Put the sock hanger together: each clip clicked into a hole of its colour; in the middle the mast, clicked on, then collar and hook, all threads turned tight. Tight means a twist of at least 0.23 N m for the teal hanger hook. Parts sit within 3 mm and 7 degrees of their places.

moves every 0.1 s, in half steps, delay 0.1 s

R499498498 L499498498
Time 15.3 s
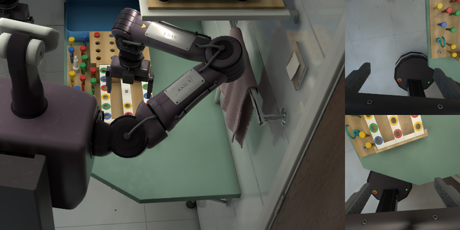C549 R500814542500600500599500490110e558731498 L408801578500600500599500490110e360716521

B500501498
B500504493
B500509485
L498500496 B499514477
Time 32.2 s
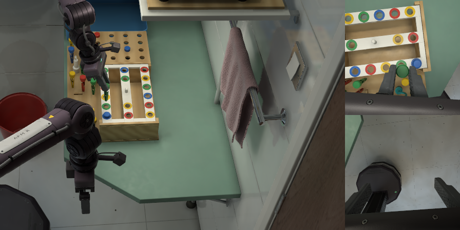C549 R477814452500600500510500401110e422734403 L481842574534594497491500400022e420753636

L496510502500498509500
L496512502500498509500
L496514500499500507500
L498520501
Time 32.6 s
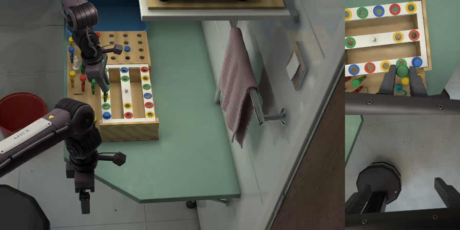C549 R477814452500600500510500401110e422734403 L481844574529596497492500400022e422754635

L498530501
L498550501
L498568501500500500500
L490578502
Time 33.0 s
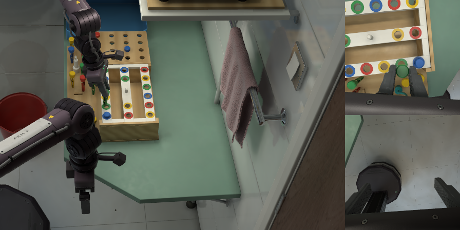C549 R476814452501600500510500401110e422734403 L482851574529596497492499400022e423757634

L484582503
L480576505
L481562507
L498520501
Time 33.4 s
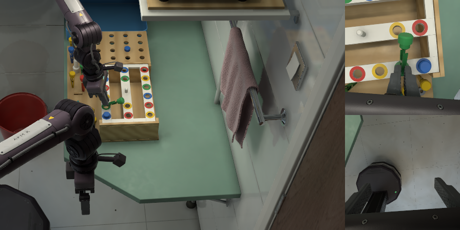C549 R477814452500600500510500401110e422734403 L481865574528596497492499400000e425764632

R496498500 L496496500500500500500
hold
hold
hold
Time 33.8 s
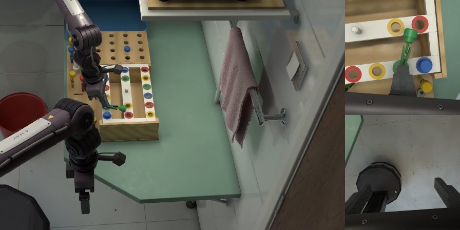C549 R477814452501600500510500401110e422734403 L480866574528596497492499400000e425765632

hold
hold
L498482501
L498470501
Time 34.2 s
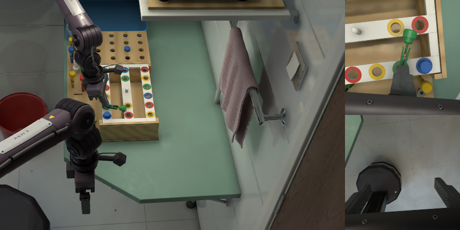C549 R477814452500600500510500401110e422734403 L480866574528596497492499400000e425765632

L498478501
hold
hold
hold
hold
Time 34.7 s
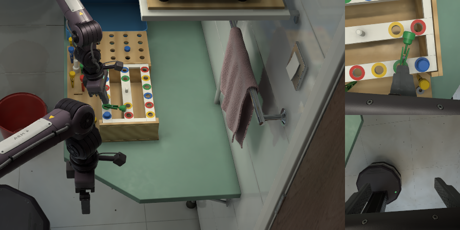C549 R477814452500600500510500401110e422734403 L481862574528596497492499400000e425763633

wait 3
L503486501502502508537
L511474499503506516500
L531478494505510529500
L547492491507512539500
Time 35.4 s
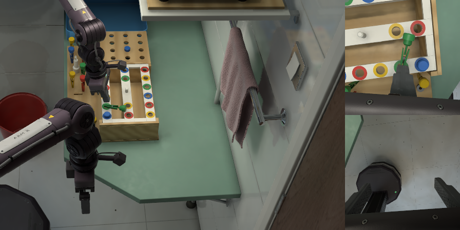C549 R477814452501600500510500401110e422734403 L482859574522598497490500401000e427761631

L551500487508512540500
L549502486507512539500e576492376
L540502490506510532500e562488369
L533496495507508523500
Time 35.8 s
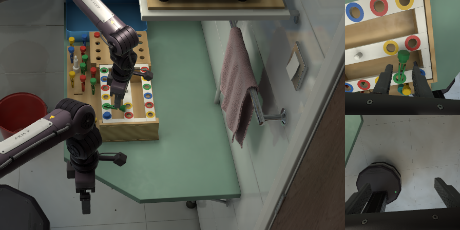C549 R477814452500600500510500401110e422734403 L493859571491600502480500402037e443760609

L517496499503504512500
hold
L497500504500500500500
L497500504
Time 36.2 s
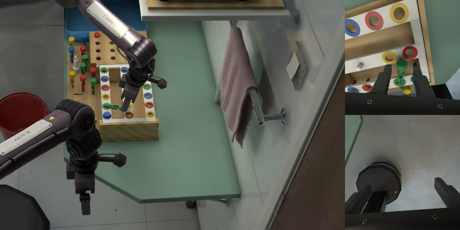C549 R477814451500600500510500401110e422733403 L498859570480598505477500403037e449760594

hold
hold
L496512502
L496526502499500498500
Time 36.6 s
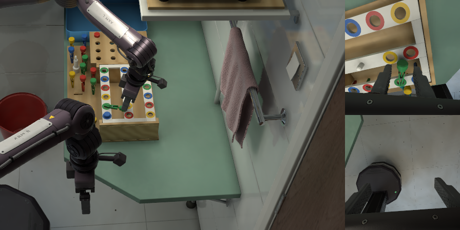C549 R477814452500600500510500401110e422733403 L498859570480598505477500403037e449760594

L496532502
L498528501
L498516501
hold
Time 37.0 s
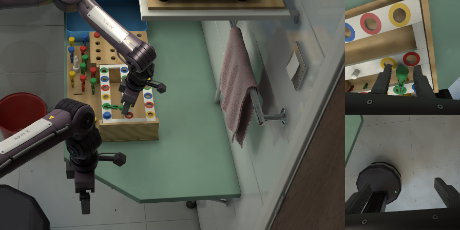C549 R477814452500600500510500401110e422733403 L498865570480598505477500403037e449764593

hold
hold
hold
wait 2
L495498504
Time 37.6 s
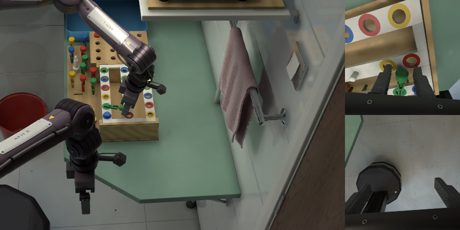C549 R477814452500600500510500401110e422733403 L498866570481598505477500403037e449764593

hold
L496498502
hold
hold
L496498502499500498463
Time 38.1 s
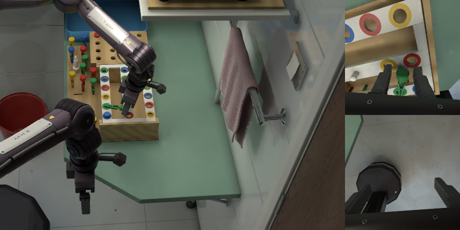C549 R477814452500600500510500401110e422733403 L498866570481598505477500403037e449764593

hold
hold
hold
hold
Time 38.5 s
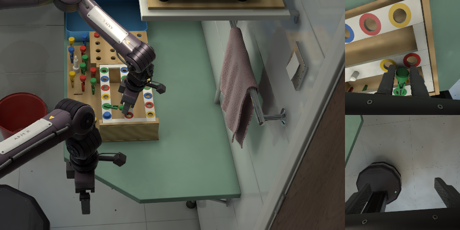C549 R477814452500600500510500401110e422733403 L498866570481598504477500403023e449764594

hold
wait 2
L496480502
L496460502
L496440502500500496500
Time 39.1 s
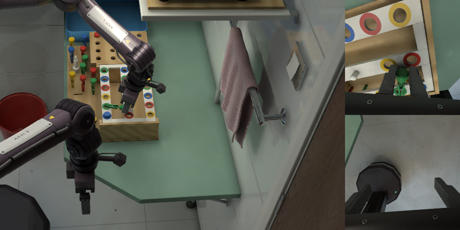C549 R477814452500600500510500401110e422733403 L498864570481598504477500403022e449763594

L495430503497502488500e485450543
L495440504492506473500e466446578
L495456504488508457500
L496462502485510450500
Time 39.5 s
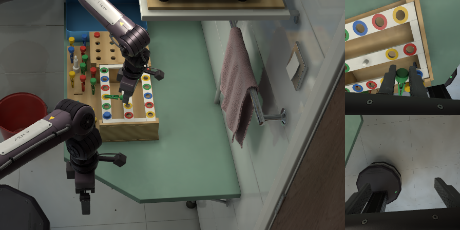C549 R477814451500600500510500401110e422734403 L498851571493600502474500403022e444753606

L496462500483510450500
L491464500481510451500
L487468501481510451500
L476478505481510451500e408522577
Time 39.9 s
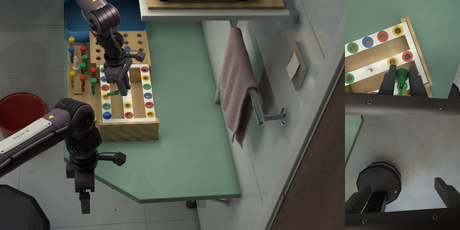C549 R477814452500600500510500401110e422734403 L497843571530595490467500405022e428751629

L467488505480510452500
L463494506480510452500
L461502507478510453500
L463504506477510451500
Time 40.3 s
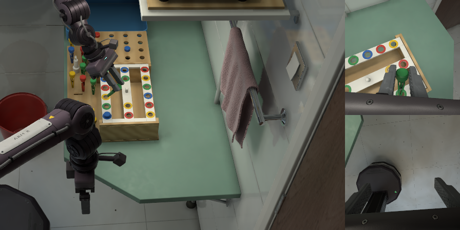C549 R477814452500600500510500401110e422734403 L491839572561575474461500408022e404758645

L466504507477510451500e417546517
L467504509480510457500e447542505
L471506509482508462500e478532499
L482504504489504476500
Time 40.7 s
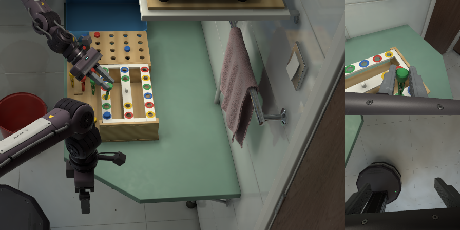C549 R476814452500600500510500401110e422734403 L483840573579545459454500411022e385768650

L494502501496502491500
hold
hold
L496500497
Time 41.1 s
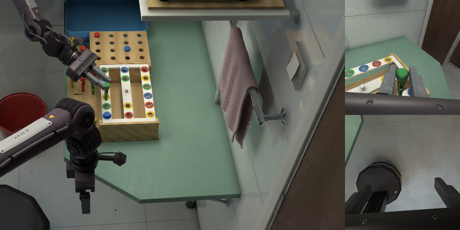C549 R477814452500600500510500401110e422734403 L481841574583534456453500412022e385770650

hold
L498500496
L498500496
hold
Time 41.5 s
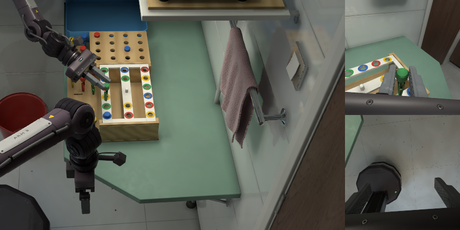C549 R477814452500600500510500401110e422734403 L481841574583534456453500412022e385770650

hold
L500512500502500499500
L501524502503500501500
L500530500
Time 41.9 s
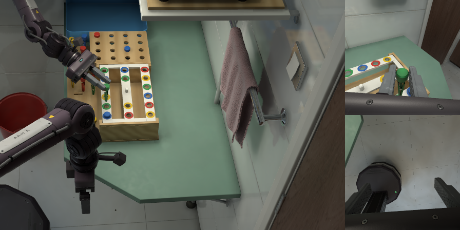C549 R477814452500600500510500401110e422734403 L482842574583534456453500412022e386771650

L500532500
L498530501
L496528500
L497536499e516524492
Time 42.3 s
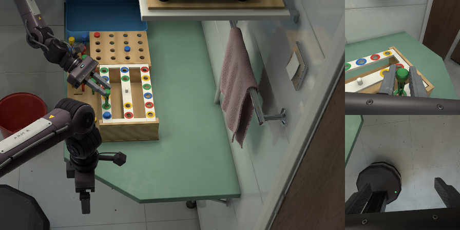C549 R477814452500600500510500401110e422734403 L482849574583535456453501412022e390774648

L497548499
L498550501
L500546500
L498538501
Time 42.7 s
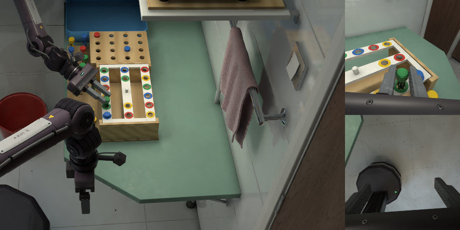C549 R477814452500600500510500401110e422734403 L482859574583535456453501412022e394780646

L497528499
L498522501
L501518502
L498514501
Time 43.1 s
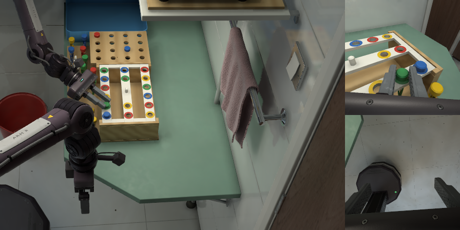C549 R476814452501600500510500401110e422734403 L482865574583534456453501412022e397784644

L498512501
L498504501
L498494501
hold
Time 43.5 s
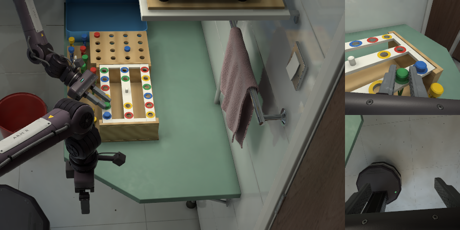C549 R476814452500600500510500401110e422734403 L482865574583534456453501412022e397784644

L498494501
L498494501
hold
hold
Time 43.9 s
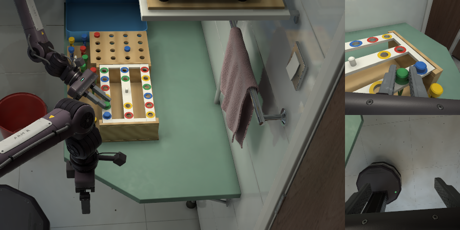C549 R477814452500600500510500401110e422734403 L482864574583535456453501412022e396783645

hold
hold
L499498503
hold
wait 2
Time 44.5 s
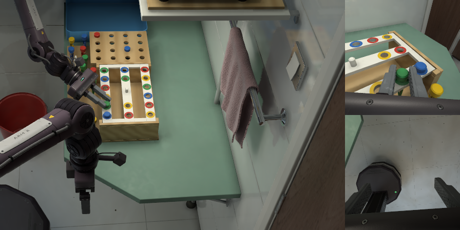C549 R477814452500600500510500401110e422734403 L482864574583535456453500412022e396782645

L500502500500500500513
L500506500
hold
hold
hold
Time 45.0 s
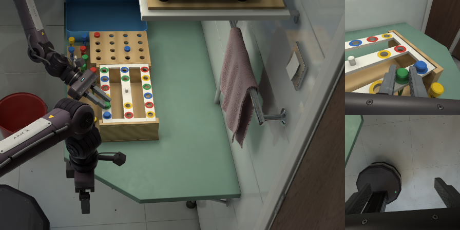C549 R477814452500600500510500401110e422734403 L482865574582535456452500412022e397783645

hold
hold
hold
hold
L496498502508496516500
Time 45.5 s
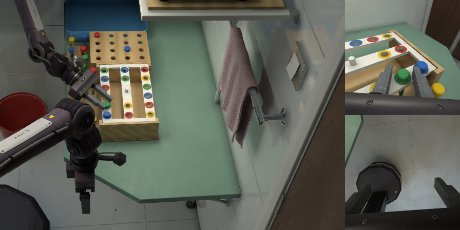C549 R477814452500600500510500401110e422734403 L482865574583535456453500412035e397783645

L496496500514492535500
L497494499517492541500
L495494498518492542500e511460506
L493494499518492542500
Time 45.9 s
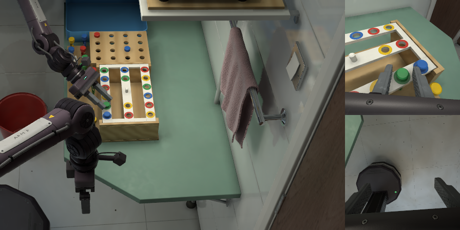C549 R477814452500600500510500401110e422734403 L482864574575555463457499410035e395777647

L496494500520492542500
L496496500518492542500
L496496500518490542500
L496496502518490542500
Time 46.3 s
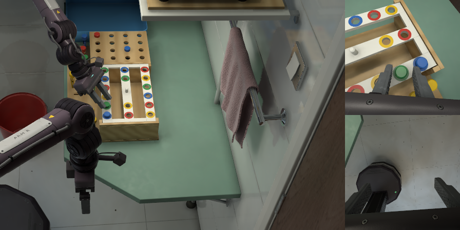C549 R477814452500600500510500401110e422734403 L481863574555580476463498407035e402771645

L496494500516492539500
L497496499511494524500
L497498499
hold
